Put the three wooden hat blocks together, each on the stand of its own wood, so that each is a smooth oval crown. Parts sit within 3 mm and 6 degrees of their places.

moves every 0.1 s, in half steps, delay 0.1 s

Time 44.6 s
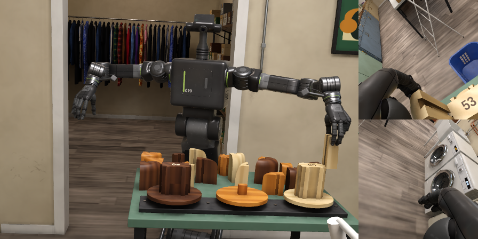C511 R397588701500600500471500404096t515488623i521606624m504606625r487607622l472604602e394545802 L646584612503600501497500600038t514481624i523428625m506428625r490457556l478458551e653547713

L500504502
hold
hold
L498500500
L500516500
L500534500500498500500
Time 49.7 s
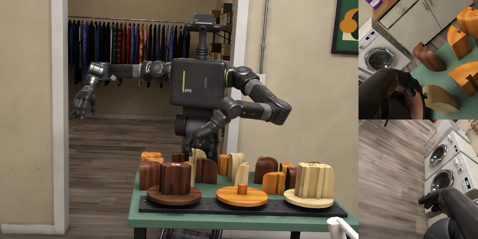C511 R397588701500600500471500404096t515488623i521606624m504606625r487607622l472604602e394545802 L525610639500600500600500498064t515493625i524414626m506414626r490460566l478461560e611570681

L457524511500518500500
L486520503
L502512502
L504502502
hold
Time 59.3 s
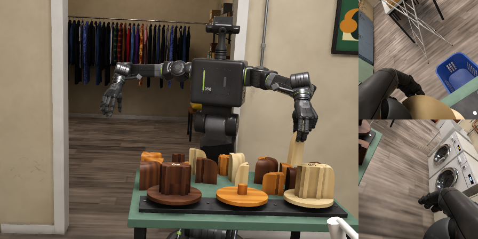C511 R424588728500600500471500404096t515488623i521606624m504606625r487607622l472604602e422545830 L613581611498600502497498600038t516482624i524429625m507429625r490458556l478458551e644549705

L500504502
L500506502
L502510502
L504514502
L504498502
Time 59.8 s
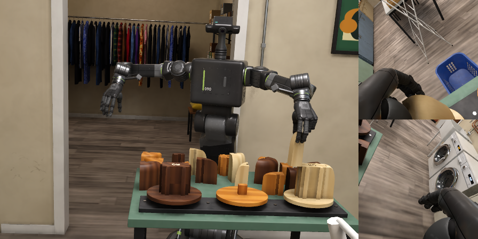C511 R424588728500600500471500404096t515488623i521606624m504606625r487607622l472604602e422545830 L613582611497600502497498600038t516482624i524429625m507429625r490458556l478458551e644550705

hold
hold
hold
hold
hold
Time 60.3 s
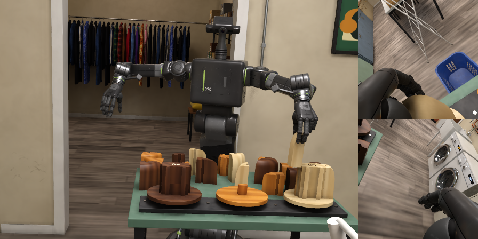C511 R424588728500600500471500404096t515488623i521606624m504606625r487607622l472604602e422545830 L613583611498600502497498600038t516482624i524429625m507429625r490458556l478458551e644550705

L502496502
L502500502
L504504502
L504504504
L504502504498502502500
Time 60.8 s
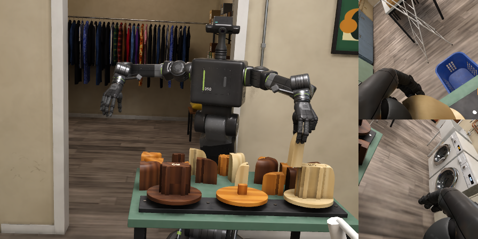C511 R424588728500600500471500404096t515488623i521606624m504606625r487607622l472604602e422545830 L614583611498600502497498600038t516482624i524429625m507429625r490458556l478458551e644550706

L502502504t505456483r500499500
L502502502
L502502502500500500500
hold
hold
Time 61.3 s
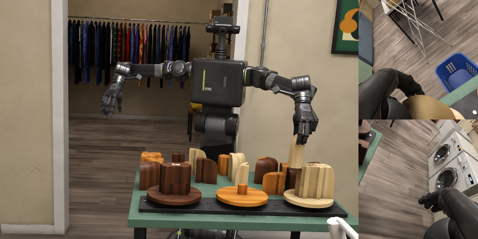C511 R424588728500600500471500404096t515488623i521606624m504606625r487607622l472604602e422545830 L614584611497600501498499600038t516482624i524429625m507429625r490457556l478458551e645551706

L500496502
hold
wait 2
L500494502
hold
hold
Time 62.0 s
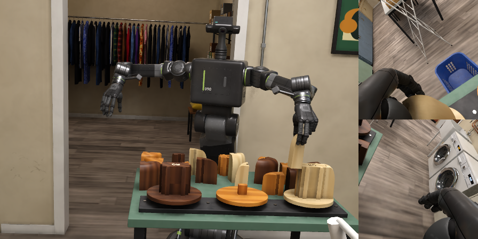C511 R424588728500600500471500404096t515488623i521606624m504606625r487607622l472604602e422545830 L614584611497600502498498600038t516482624i524429625m507429625r490457556l478458551e645551706

hold
L500514504
L498534504500500498500
L500558502
L498568500500502498500
L500576502500502498500
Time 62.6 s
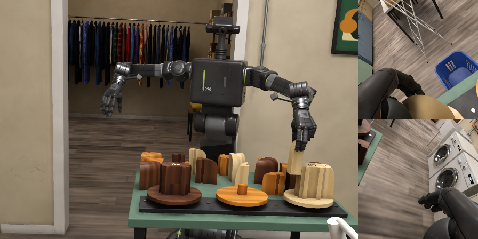C511 R424588728500600500471500404096t515488623i521606624m504606625r487607622l472604602e422545830 L614592611498600502498498600038t516482624i524429625m507429625r490457556l478458551e645554707

L498574502500500498500
L500570502
L500562502t503466489i498517495m499517494
L500548504t501488498i499506499m500506499
L498530502t500501500i500499500m500499500
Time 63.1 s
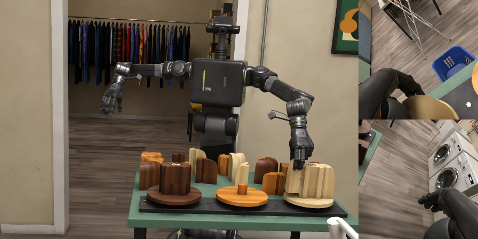C511 R424588728500600500471500404096t515488623i521606624m504606625r487607622l472604602e422545830 L613610611499600502498498600038t516482624i524429625m506429625r490457556l478458551e643561708

L500512502t500501500i500499500m500499500
Lt501501500i500498500m500498500
Lt501501500i500498500m500498500
Lt501504500i500494500m500495500r500501501l500501501
L502496502t500509500i500490500m500490500r500500503l500500503
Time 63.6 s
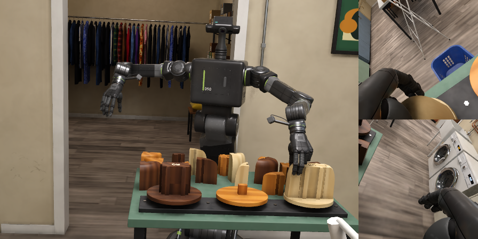C511 R424588728500600500471500404096t515488623i521606624m504606625r487607622l472604602e422545830 L613613611499600502498498600045t516485625i524426626m507426626r490457556l478458551e643563708

Lt499506500r500501504l500501504
Lt499503500i500495500r500501503l501502506
Lt499499500r500503504
Lr500502504l501501502
L502498502l500500502
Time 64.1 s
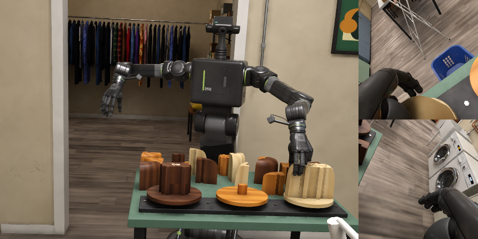C511 R424588728500600500471500404096t515488623i521606624m504606625r487607622l472604602e422545830 L613613611499600502498498600060t515491625i524416626m507416626r490460562l478461557e643563708

Lr500500502
Lr500500502
Lr500500502l501500501
hold
L502498500
L502486502
L502460502e506480496
L489442515500502498500e516474501
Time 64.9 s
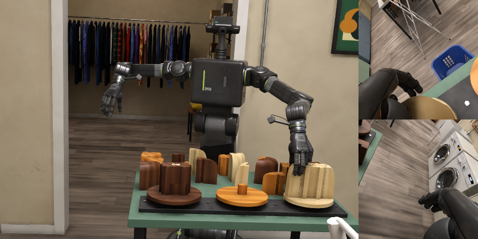C511 R424588728500600500471500404096t515488623i521606624m504606625r487607622l472604602e422545830 L613613611499600502498498600059t515491625i524416626m507416626r490460566l479460559e643563708

L465440538500504496500e522478506
L441456562500506494500t500502500i500498500m500498500e525490512
L424470577498508494500
L418488584501510492500i500498500
L414494588501510492500
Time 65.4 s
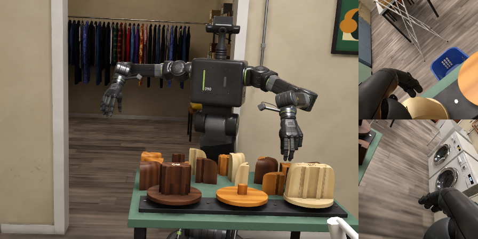C511 R424588728500600500471500404096t515488623i521606624m504606625r487607622l472604602e422545830 L603601621503600501502499600062t515492625i524415626m507415626r490460566l479460559e648559710

L418496586501510492500
L416500586501510492500
L416502584501508492500e477504488
L414504586501508492500
L416506586499510490500
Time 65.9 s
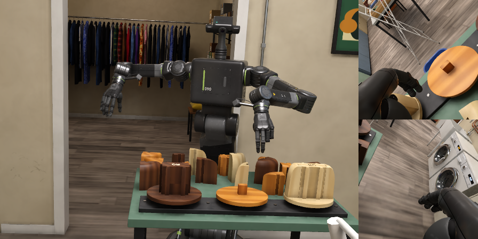C511 R424588728500600500471500404096t515488623i521606624m504606625r487607622l472604602e422545830 L584600640510600500509499600063t515492625i524414626m507414626r490460566l479460559e646561709

L418510586499510490500
L418512586499510492500
L418512584501508492500
L420514585501508492500e431514481
L420516585499510492500e425514483
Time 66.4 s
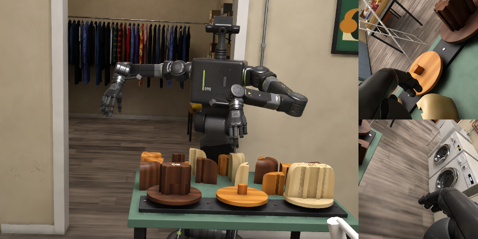C511 R424588728500600500471500404096t515488623i521606624m504606625r487607622l472604602e422545830 L561603663518598498517499598063t515492625i524414626m507414626r490460566l479460559e634565705

L420516585499510492500e419516486
L420516583499510492500e410520492
L420518585499508492500e404520497
L420520585499508492500e402520503
L422522583499508492500e401516507
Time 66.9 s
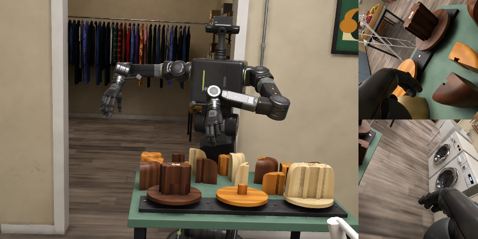C511 R424588728500600500471500404096t515488623i521606624m504606625r487607622l472604602e422545830 L543607682524597495525499597063t515492625i524414626m507414626r490460566l479460559e613570702

L426520579496510494500e403492505
L443522562498508496500e424474501
L467522536498504498500e452474499
L491522513
hold
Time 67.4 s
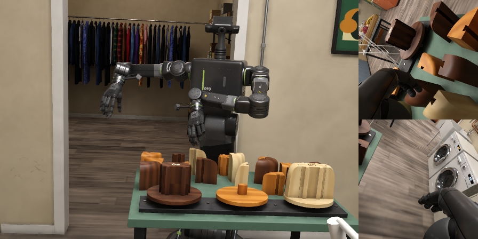C511 R423589728500600500471500404096t515488623i521606624m504606625r487607622l472604602e422545830 L524613700530595491531500595063t515492625i524414626m507414626r490460566l479460559e593568703

hold
L502498500
hold
hold
hold
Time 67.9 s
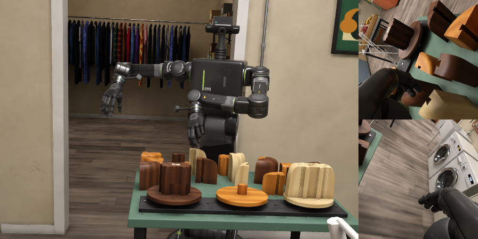C511 R424588728500600500471500404096t515488623i521606624m504606625r487607622l472604602e422545830 L524615701529595491531500595063t515492625i524414626m507414626r490460566l479460559e593568703

L502520500
L502544500t500498500i500502500m500503500
L502564500t500496500i500505500m500505500
L500562500500500500500m500505500
L502550502t500496500i500505500m500506500
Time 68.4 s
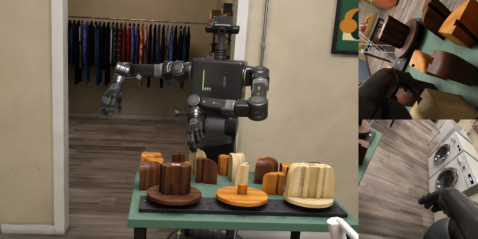C511 R424588728500600500471500404096t515488623i521606624m504606625r487607622l472604602e422545830 L524623701529595491531500595060t515491625i524416626m507417626r490460566l479460559e593572704

L502532502t500496500i500505500m500506500
Lt500496500i500505500m500506500
L502502500t500496500i500505500m500506500
Lt500496500i500505500m500506500
Lt500496500i500500499m500506500
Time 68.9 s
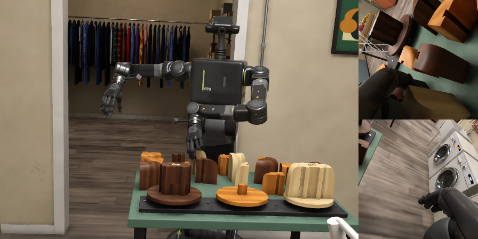C511 R424588728500600500471500404096t515488623i521606624m504606625r487607622l472604602e422545830 L524630701530595491531499595046t515485625i524423626m507425626r490460566l479460559e593576706

Lt500495500i500499500m500506500
Lt501484497i499508498m499508497r500500499l500500499
Lt502469491i498517497m499515493r500500497l500500497
Lt504457484i498523494m499522490
Lr500500497
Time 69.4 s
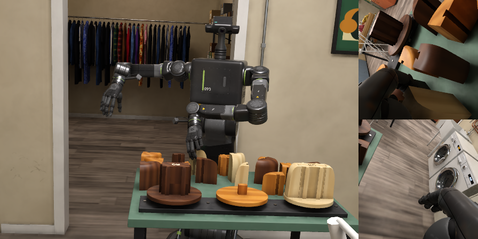C511 R424588728500600500471500404096t515488623i521606624m504606625r487607622l472604602e421545830 L524630701530595491531499595039t515481624i523426625m506429626r490460565l479460558e593576706

Lt504457483i498523494m499523490r500500497l501499498
Ll501499498
L504484500r500500497l501499498e498486494
L504462500t505458483r500499497l500500498
L510430495500500500500
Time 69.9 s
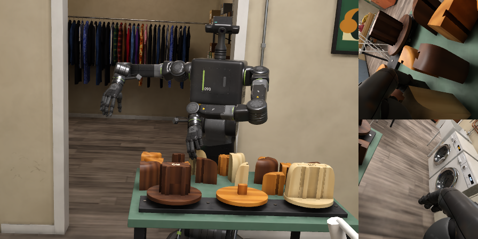C511 R424589728500600500471500404096t515488623i521606624m504606625r487607622l472604602e422545830 L524630701530595491531499595038t515480624i524426625m506429625r490460560l479459555e593575706

L521404487r500499498l500500498e514450479
L536392476e524416468
L546396467500498500500e537390464
L559404460500496500500r500499499l500499498e552378470
L569414455e568378481
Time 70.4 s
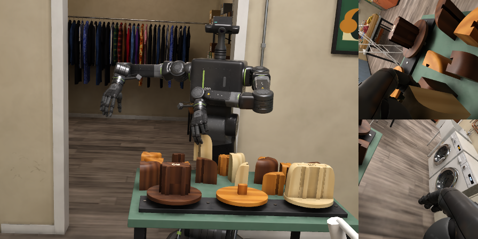C511 R424589728500600500471500404096t515488623i521606624m504606625r487607622l472604602e421545830 L528611697530595491531499595037t515480624i524426625m506429625r490459558l479459552e599559699

L580424448502496498500e581404492
L586436444502496498500r499499499e588440500
L588444442502496500500e591464510
Re500500500 L591450438500496500500e597472515
L593458438500496500500e595482521
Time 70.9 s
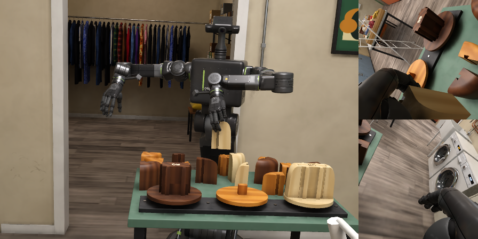C511 R424588728500600500471500404096t515488623i521606624m504606625r487607622l472604602e422545830 L549591683530595493528498596037t515480624i524426625m506429625r490458556l478458551e620538698

Re500490502 L595460437500496500500e590482526
L597472437500496498500e586490530
L597476437500496498500e582494534
L597472435500494500500e578500536
L597480435e568508535
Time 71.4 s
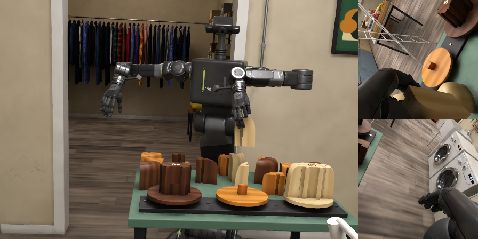C511 R424589728500600500471500404096t515488623i521606624m504606625r487607622l472604602e422545830 L572583667531595494524498597037t515480624i524426625m506429625r490458556l478458551e642535705

L597484435500496500500
L597484435500496500500
L599488435500496500500
L599490435500496500500
L597492437498496500500
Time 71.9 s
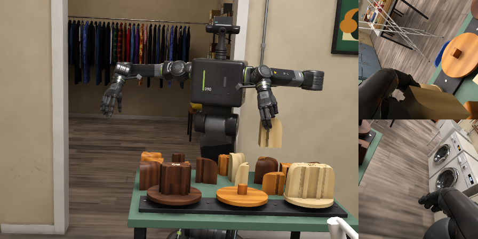C511 R424588728500600500471500404096t515488623i521606624m504606625r487607622l472604602e422545830 L596579651531595497521497598037t515480624i524426625m506429625r490458556l478458551e657537713

L597492435498496500500e527498522
L597494435500496500500e517494515
L597496435500494500500
L593500438
L588500440498496500500t503458483i498524493r500499500
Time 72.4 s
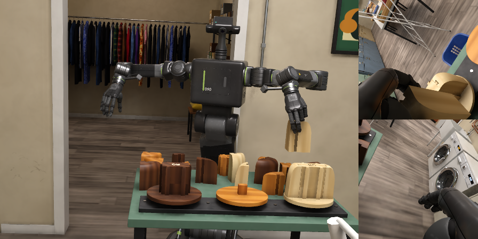C511 R424589728500600500471500404096t515488623i521606624m504606625r487607622l472604602e422546830 L621579634531595498517496598037t515480624i524426625m506430625r490458556l478458551e662537718

L574508451
L550514467500498500500
L525510484
L510504495
L502498500
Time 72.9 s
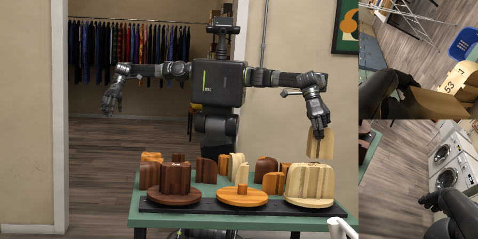C511 R424588728500600500471500404096t515488623i521606624m504606625r487607622l472604602e422546830 L637581623531595499515496599037t514481624i524427625m506429625r490457556l478458551e662539717

hold
hold
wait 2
L498496502
hold
Lt506458483m500522491
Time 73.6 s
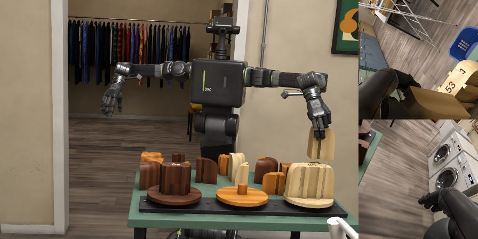C511 R424588728500600500471500404096t515488623i521606624m504606625r487607622l472604602e422546830 L637581623531595499515496599037t514481624i524427625m506429625r490457556l478458551e662539717

hold
hold
L500500504
L500504504498498500500
L500508504498496502500
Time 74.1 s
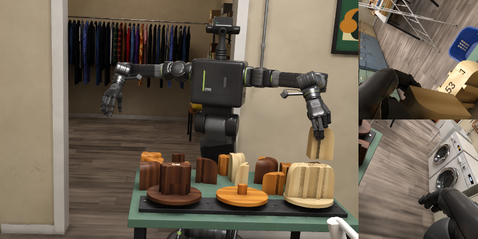C511 R424588728500600500471500404096t515488623i521606624m504606625r487607622l472604602e422546830 L637581623531595499515496599037t514481624i525427625m507429626r490457556l478458551e662539717

L498508504
L498508504500498502500
L498506504
L500506502
L500504502
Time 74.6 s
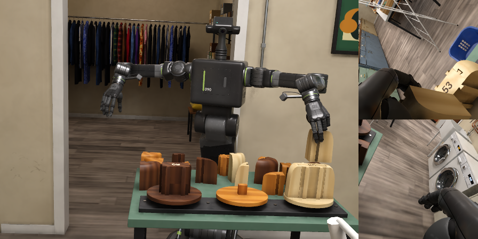C511 R424588728500600500471500404096t515488623i521606624m504606625r487607622l472604602e422546830 L636584624530595499513497599037t514481624i525427625m507429626r490457556l478458551e662540717

L502504502
L500502502
L502504502t506457483
L500508502
L502514502
